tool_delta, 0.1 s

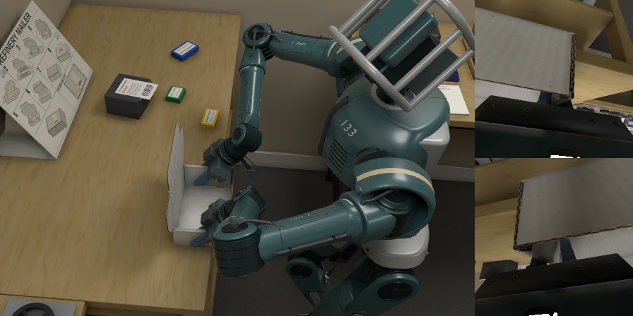R -68 1160 1045, -60 80 5, -5 3 -100, 22. L -66 1164 836, -62 78 4, -6 1 -100, 9. Base. Camera 2050, 2 72 70, 100 -3 0

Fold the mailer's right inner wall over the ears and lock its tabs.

R493494506504490499490 L511502506501502501497 B500500500
